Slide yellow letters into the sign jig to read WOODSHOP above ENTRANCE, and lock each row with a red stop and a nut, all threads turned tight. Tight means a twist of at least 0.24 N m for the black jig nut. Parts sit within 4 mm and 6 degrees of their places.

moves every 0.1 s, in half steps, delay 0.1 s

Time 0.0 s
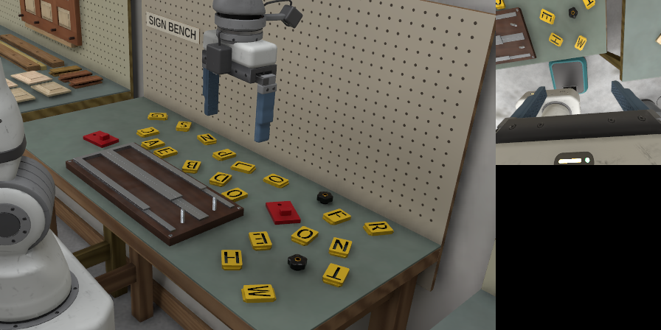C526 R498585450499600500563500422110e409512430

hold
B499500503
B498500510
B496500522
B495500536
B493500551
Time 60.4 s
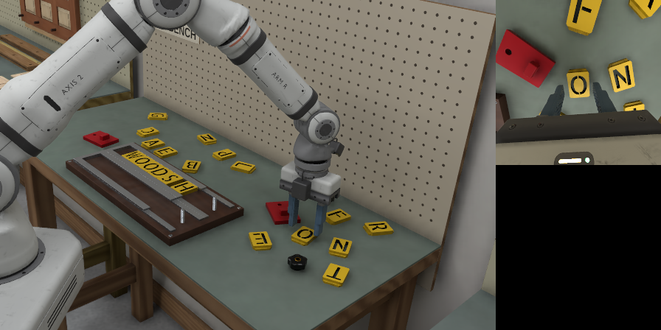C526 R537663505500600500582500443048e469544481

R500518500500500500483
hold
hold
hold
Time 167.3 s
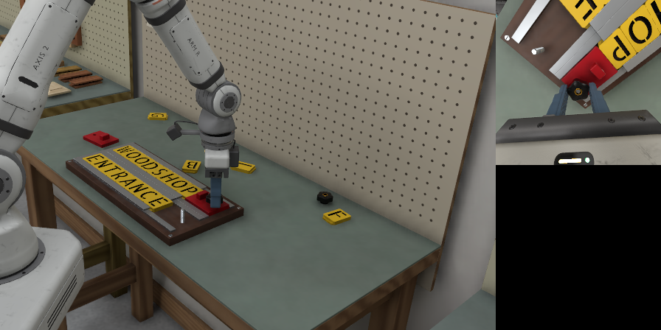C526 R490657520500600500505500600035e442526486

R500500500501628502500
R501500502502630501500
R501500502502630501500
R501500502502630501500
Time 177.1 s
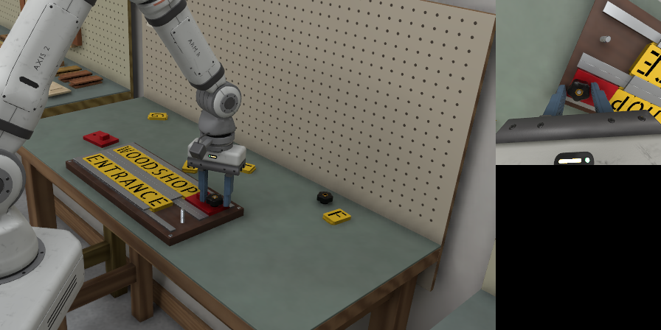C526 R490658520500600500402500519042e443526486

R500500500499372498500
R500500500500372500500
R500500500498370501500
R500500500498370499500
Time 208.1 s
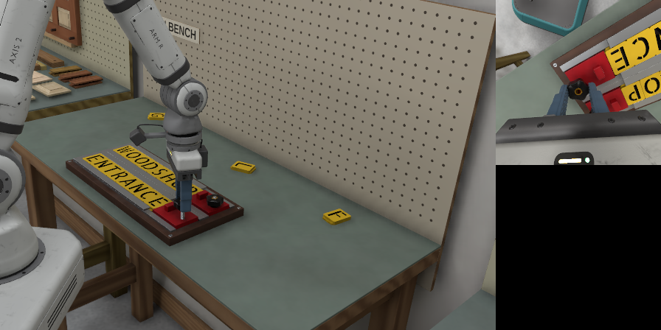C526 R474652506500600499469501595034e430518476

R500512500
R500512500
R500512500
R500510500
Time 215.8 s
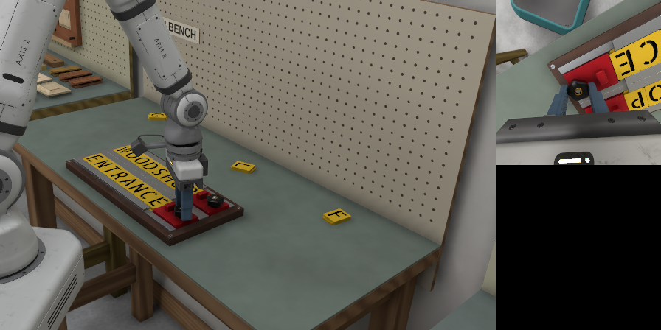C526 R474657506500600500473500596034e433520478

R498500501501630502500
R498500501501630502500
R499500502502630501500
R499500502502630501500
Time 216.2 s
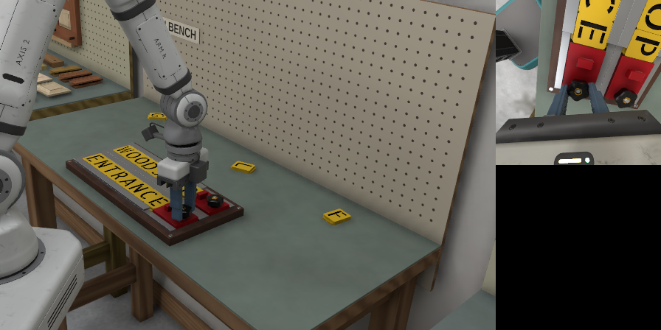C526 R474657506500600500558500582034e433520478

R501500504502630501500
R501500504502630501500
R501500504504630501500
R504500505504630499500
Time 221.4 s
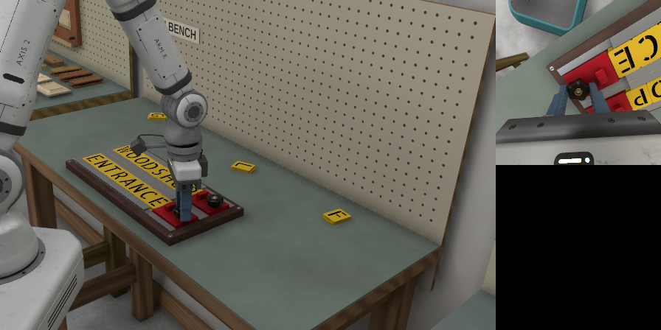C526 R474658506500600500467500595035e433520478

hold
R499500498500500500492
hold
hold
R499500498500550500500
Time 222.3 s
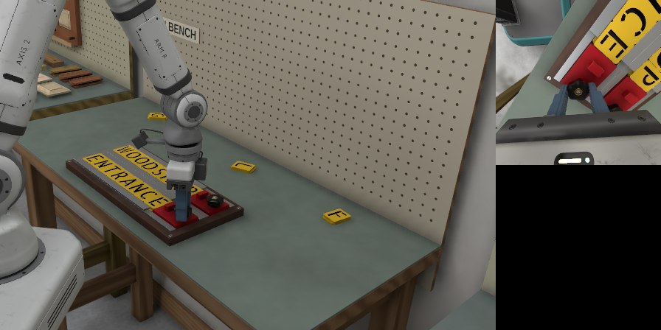C526 R474658506500600500518500598034e434520478

R499500502502630499500
R501500502502630501500
R501500504502630501500
R501500504502630499500
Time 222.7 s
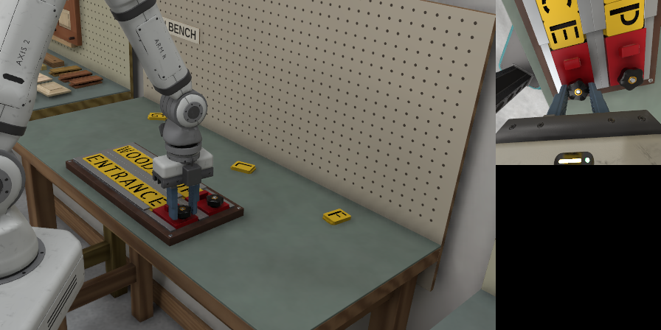C526 R474658506499600500588501547034e434520478

R501500504502630499500
R503500503502630499500
R503500503502630499500
R505500503502628499500
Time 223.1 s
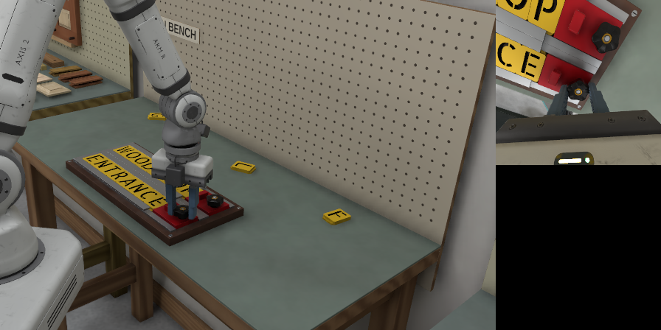C526 R474658506500600500592500460034e433520478

R505500503502628499500
R505500503502630499500
R507500502504630499500
R507500502504630499500
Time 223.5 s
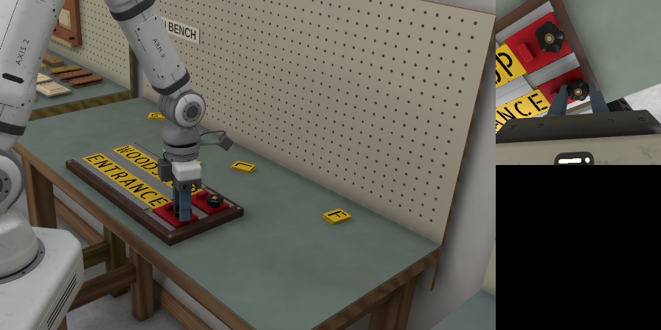C526 R474658506500600499527499404034e433520479

R506500500504630499500
R506500500502630499500
R506500498501630498500
R506500498501630498500
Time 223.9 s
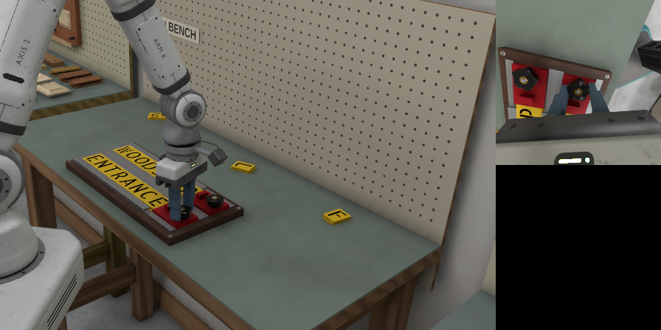C526 R474658506499600499442499419034e433520479

R506500498501630498500
R505500496501630498500
R503500497501630498500
R503500497501630498500
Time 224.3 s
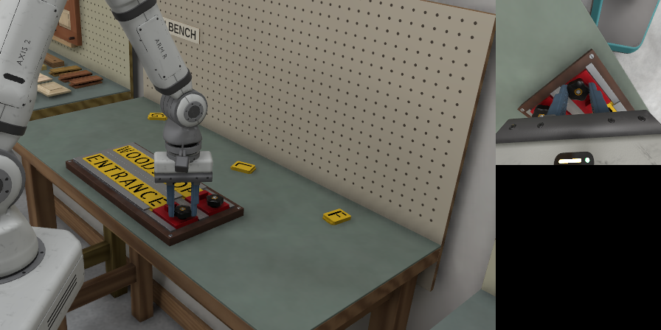C526 R474658506499600499400499495034e434520479

R501500498499620498510
R501500498500580500508
hold
R501500498499506498500
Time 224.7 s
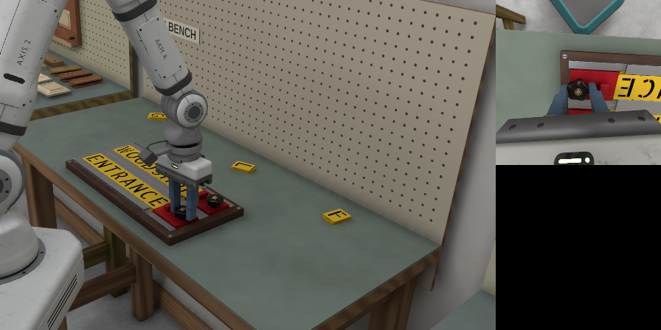C526 R474658506499600500425500566034e434520479

R500500500499492498500
R500500500500450500500
R500500500500404500500
R502500499499376498500
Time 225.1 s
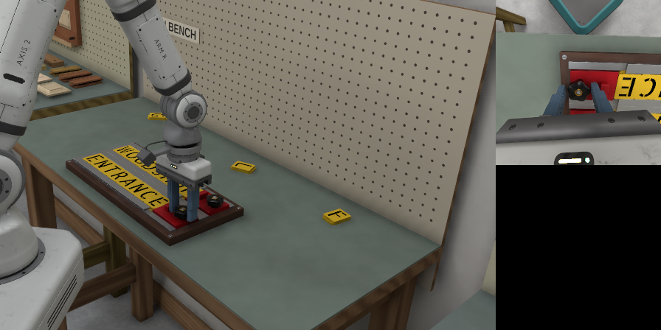C526 R474658506500600500419500559042e434520479

R500498500499370498500
R500498500498370499500
R500500500498372501500
R500500500500372500500
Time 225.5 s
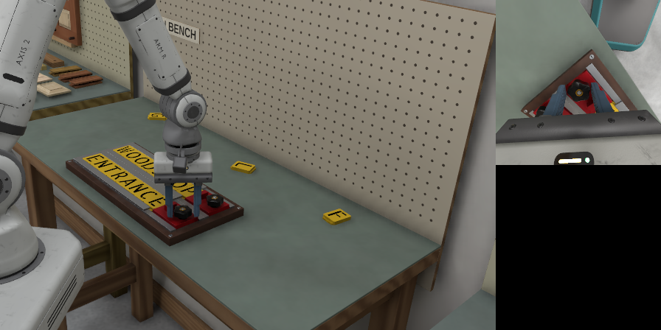C526 R474658506501600500403500476042e433520478

R500500500500370500500
R500500500499370498500
R500500500498370499500
R500500500498372501500
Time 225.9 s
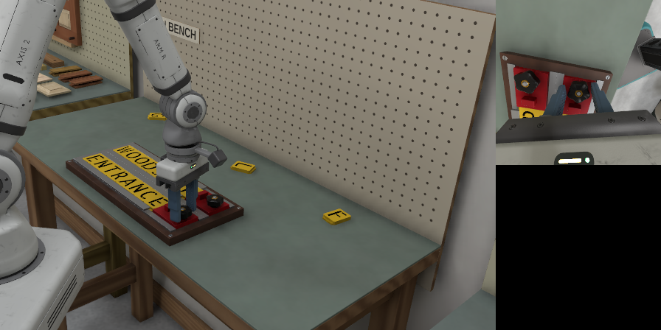C526 R474658506501600500458500409042e433520478

R500498500498370501500
R500500500500370500500
R500500500499370498500
R500500500499372498500
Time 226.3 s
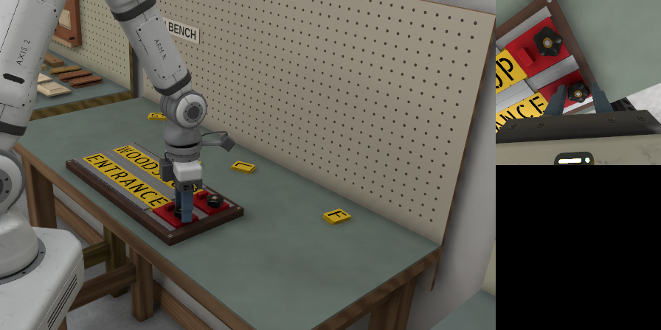C526 R474658506500600500544500410042e434520478

R500500500499370498500
R500500500498370501500
R500500500498370501500
R500500500500372500500
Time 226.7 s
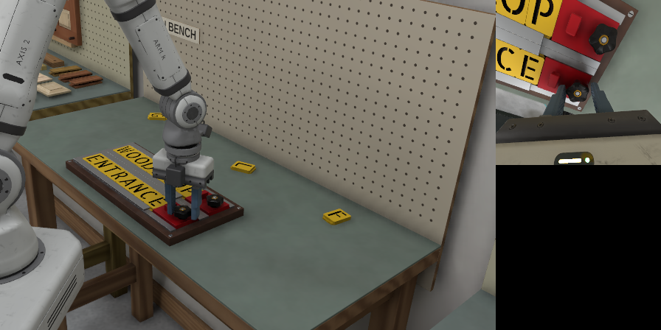C526 R474658506500600501598500479042e434520478

R500500500499372498500
R499500498499370498500
R500498500499370498500
R500500500500370500500
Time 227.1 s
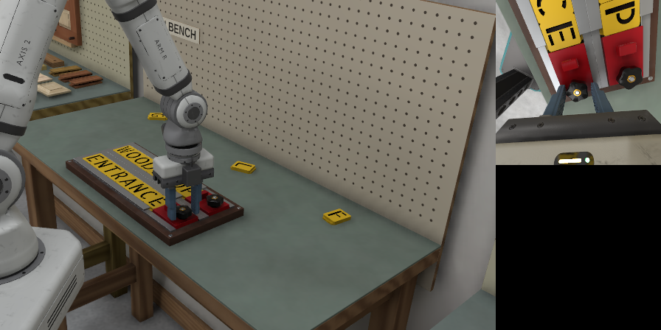C526 R474658506500600500578500563042e434520478

R500500500499370498500
R500500500498370499500
R500498500498380499486
R500500500500422500500
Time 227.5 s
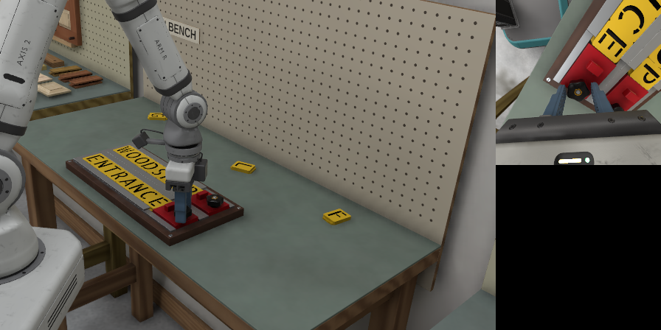C526 R474658506500600500499500600042e434520479

R500500500500466500500
hold
R500500500500500500500
R500500500
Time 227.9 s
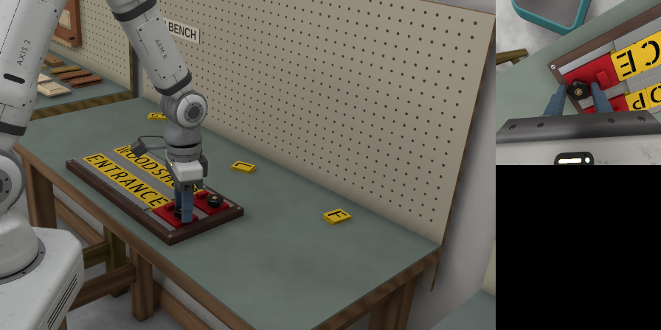C526 R474658506500600499464500593042e434520479

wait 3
R499500498500500500492
hold
hold
R499500498500550500500
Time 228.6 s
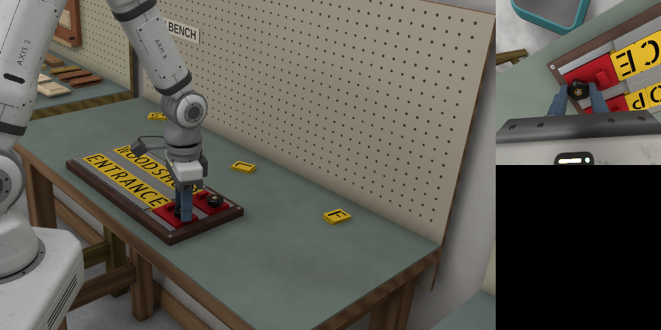C526 R474658506500600500465500594034e434520479

R499500498500600500500
R500500500501628502500
R500500500502628501500
R500500500502628501500
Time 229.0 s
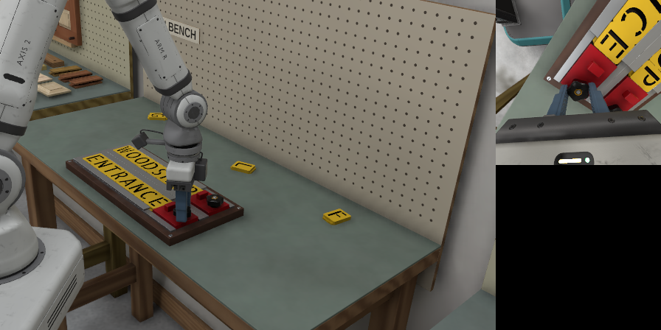C526 R474658506500600499518501598034e434520479

R501500502502630501500
R501500502502630499500
R501500504502630499500
R501500504502630499500
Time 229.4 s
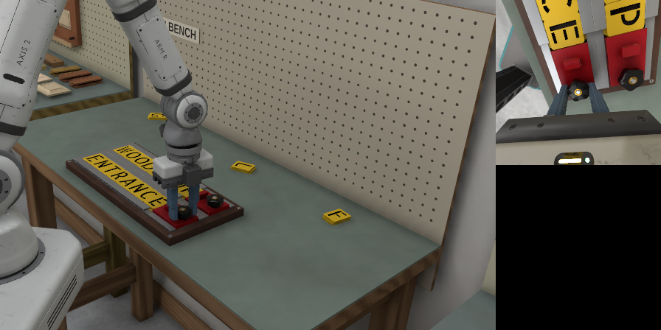C526 R474658506499600499588501548034e434520479

R501500504502630499500
R503500503502630499500
R503500503502628499500
R505500503502628499500
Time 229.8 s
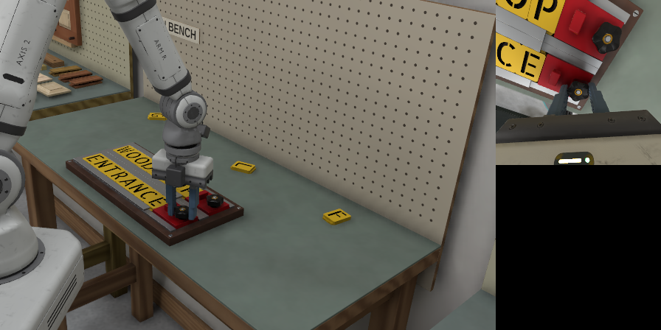C526 R474658506499600499592500461034e434520479

R505500503501630498500
R505500503501630498500
R507500502501630498500
R506500500501630498500
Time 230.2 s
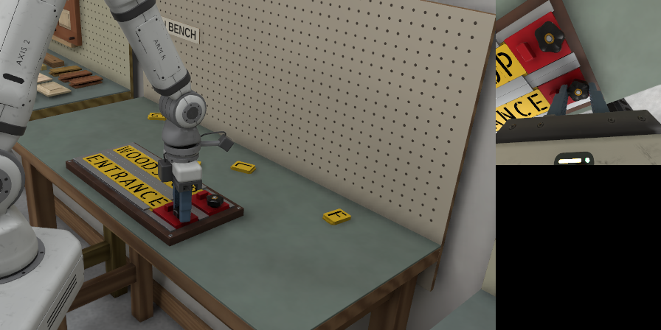C526 R474658506499600499528500404034e434520479

R506500500501630498500
R506500500501630498500
R506500498501630498500
R506500498501630498500
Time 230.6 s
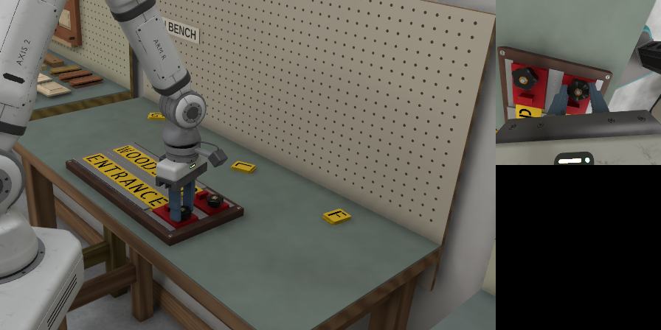C526 R474658506500600499442499418034e434520479

R506500498502628499500
R505500496502628499500
R503500497500630500500
R503500497500630500500
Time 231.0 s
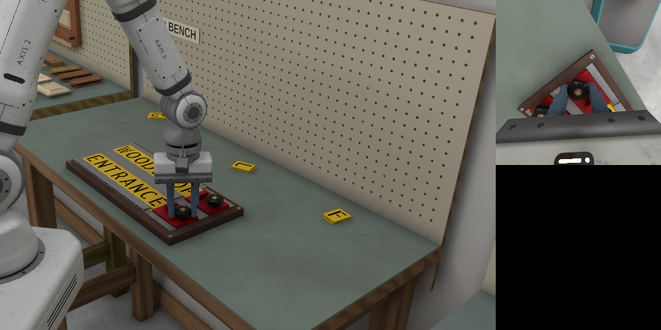C526 R474658506499600500400499494034e434520479

R501500498500622500510
R501500498500580500508
R501500498500534500500
hold
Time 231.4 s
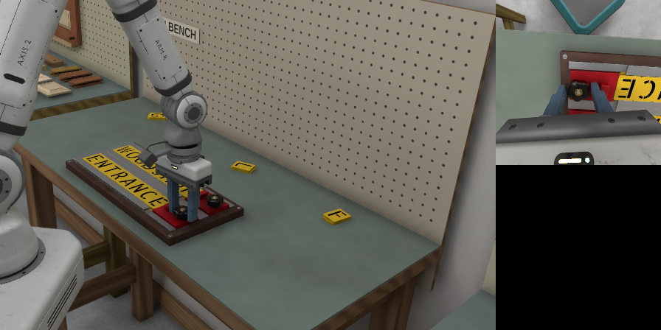C526 R474658506500600500425500566042e434520479

R500500500500492500500
R500500500500454500500
R500500500499410498500
R500500500499386498500
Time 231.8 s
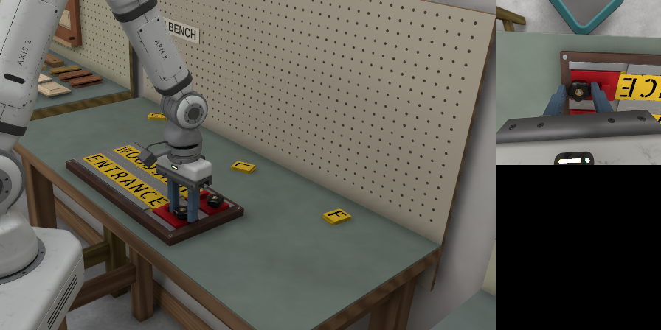C526 R474658506500600500419500559042e434520479

R500498500499380498500
R500498500498380501500
R500500500498380501500
R500500500500380500500
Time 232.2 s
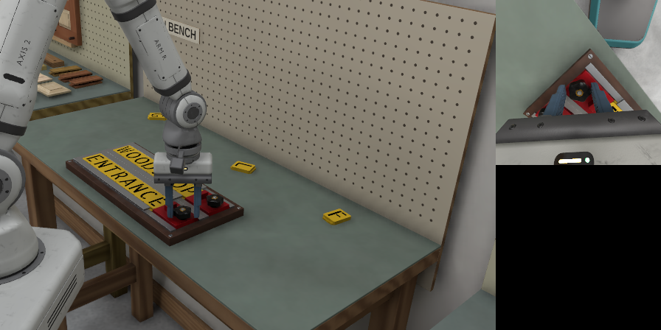C526 R474658506500600500402500483042e434520479

R500500500500380500500
R500500500499380498500
R500500500499380498500
R500500500500380500500
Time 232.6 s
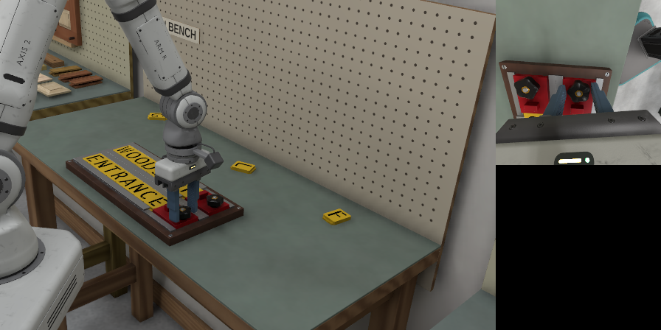C526 R474658506500600500447500416042e434520479

R500498500498380501500
R500500500498380499500
R500500500499380498500
R498500501500380500500
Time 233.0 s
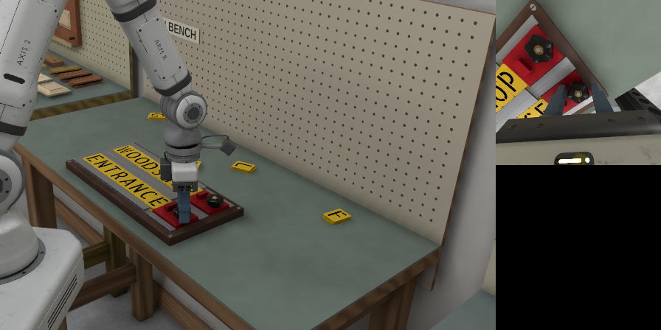C526 R474658506500600500526500404042e434520479

R500500500500380500500
R500500500498380499500
R500500500499380498500
R500498500499380498500
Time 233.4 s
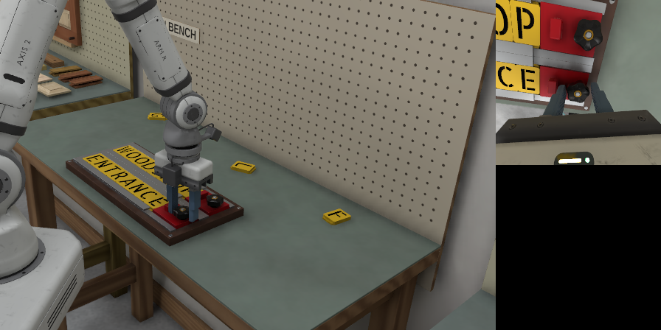C526 R474658506500600501589500454042e434520479

R500500500500382500500
R499500498498380499500
R500500500498380499500
R500500500499380498500
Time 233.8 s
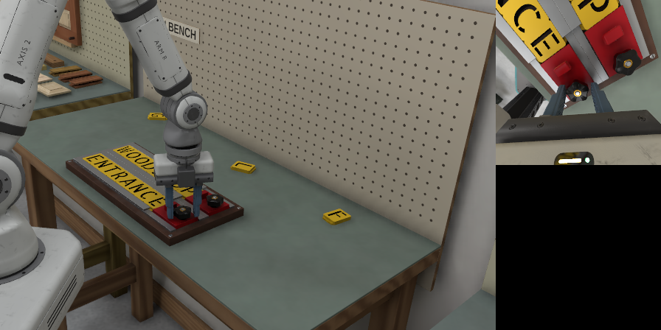C526 R474658506500600500594500535042e434520479

R500500500500388500486
R500500500500426500500
hold
hold
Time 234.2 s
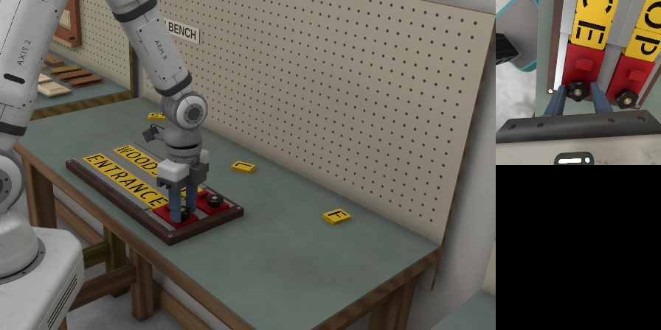C526 R474658506499600500547500588037e434520479

R501500502500500500500
hold
R501500502500500500492
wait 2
R501500502500548500500
R501500502500594500500
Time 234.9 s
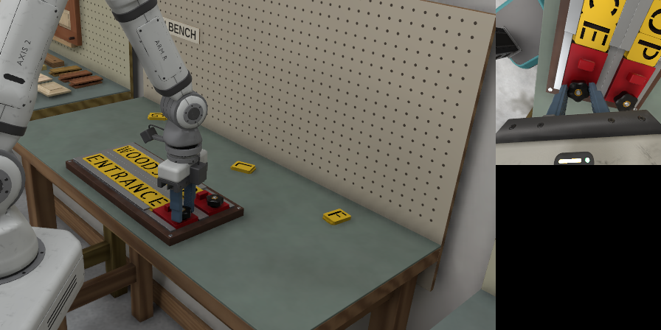C526 R474658506499600500545500589035e434520479

R501500502500618500500
R502500501502620499500
R502500501502622499500
R502500501502622499500
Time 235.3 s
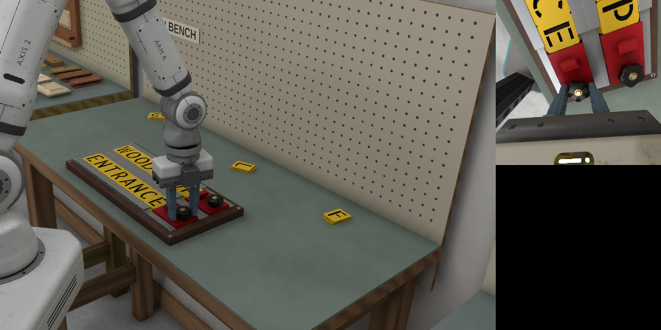C526 R474658506500600500592500539035e434520479

R502500501502622499500
R502500501502622499500
R502500501502622499500
R502500501502622499500
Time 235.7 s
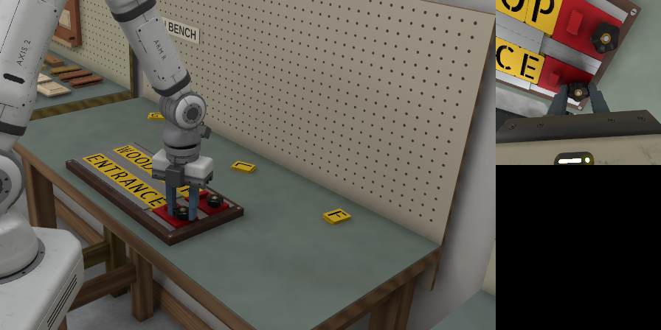C526 R474658506500600500591500459035e434520479

R504500501502622499500
R504500501504622499500
R504500501504622499500
R504500501504622499500
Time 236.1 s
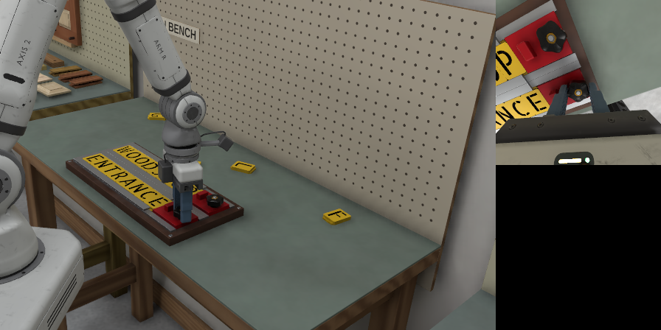C526 R474658506500600499531499405035e434520479

R504500501504622499500
R504500501504618499500
R504500501504608499500
R504500499503596497500
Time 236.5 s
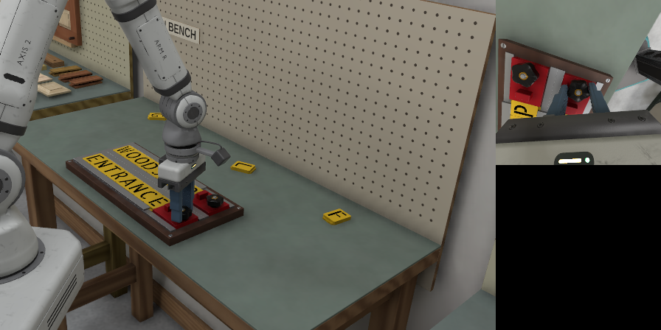C526 R474658506500600499452499412035e434520479

R504500499501588498500
R504500499501586498500
R504500499501588498500
R500500500500488500500
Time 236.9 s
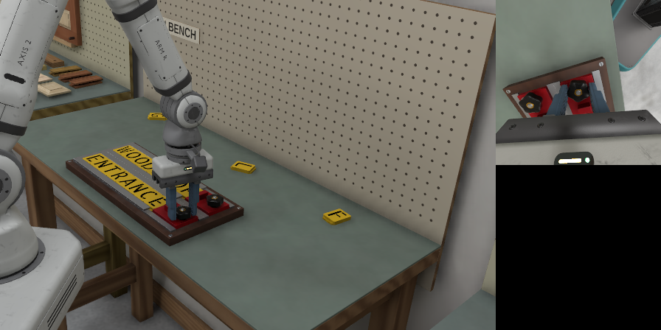C526 R474658506499600499411499455035e434520479

hold
R500500500
hold
hold
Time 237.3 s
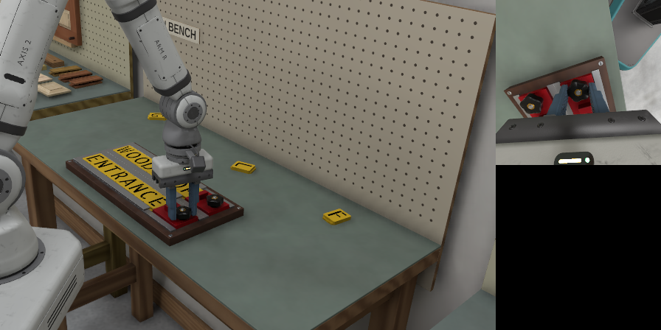C526 R474658506500600499413499451034e434520479

R500500500501504502500
R500500500501512502504
R500500500500520500500
R500500500500524500500
R500500500500496500500
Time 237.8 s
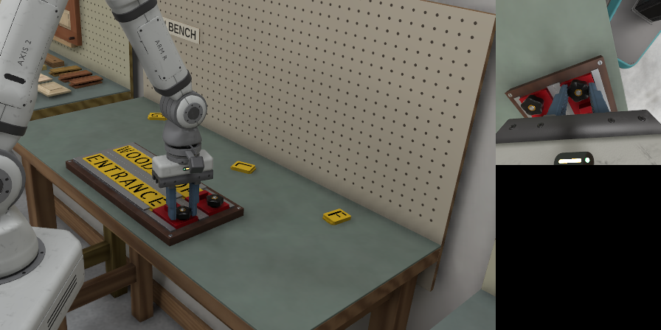C526 R474658506499600499410499456034e434520479

hold
hold
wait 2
R500500500500496500510
R500500500500496500509
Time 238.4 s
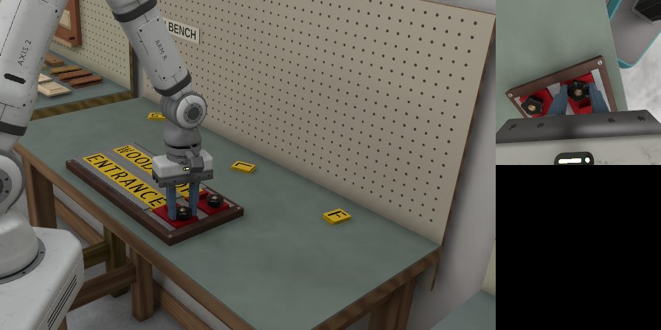C526 R474658506499600499411499455034e434520479

hold
hold
R500498500
R500488500
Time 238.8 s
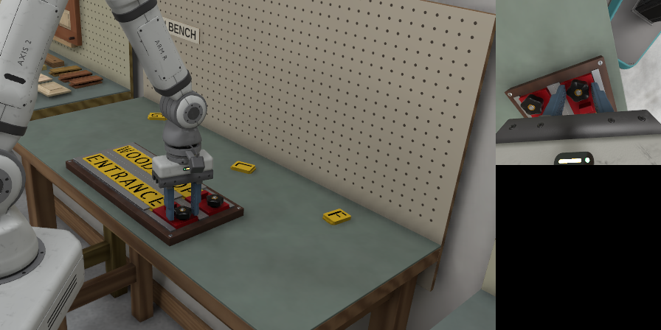C526 R474658506499600499411499453043e434520479

R502472499
R509440493
R522412483
R546392466
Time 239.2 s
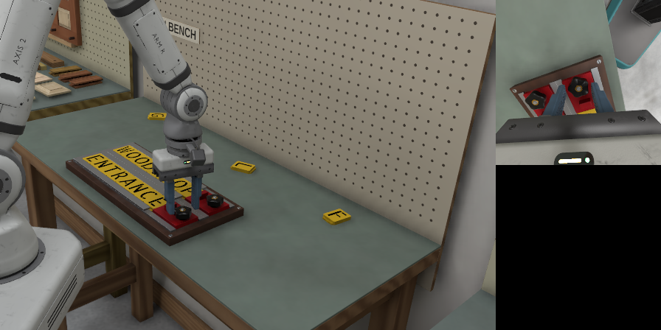C526 R474653506499600499412499453043e430518476

R569388449500500500538
R581390441
R577402442
R557430459
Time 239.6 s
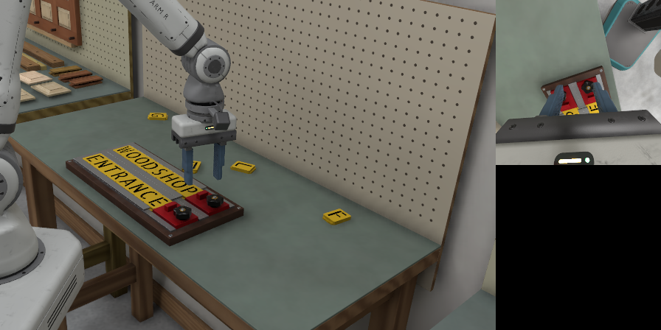C526 R486631497499600500412499453054e421514466

R535460475
hold
R503496497
hold
